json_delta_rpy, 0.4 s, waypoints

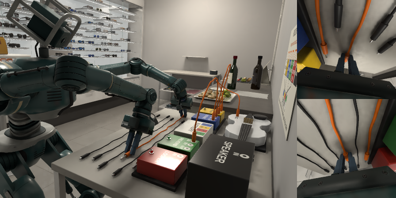R 469 -85 835, -9 -49 -87, 98 -19 0, 12. L 571 452 835, 10 49 -86, -98 19 0, 12. Base. Camera 734 -720 1179, -30 93 -22, 95 32 4

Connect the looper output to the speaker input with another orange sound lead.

{"right": {"position": {"x": -25.5, "y": -41.1, "z": 135.6}, "rotation": {"roll": 17.0, "pitch": -4.7, "yaw": -18.7}, "grip": 0.00}, "left": {"position": {"x": -25.3, "y": -56.4, "z": 93.1}, "rotation": {"roll": -14.2, "pitch": 1.1, "yaw": 12.3}, "grip": 0.00}, "base": {"forward": 0.1, "left": 0.1, "turn_left": 0.0}}
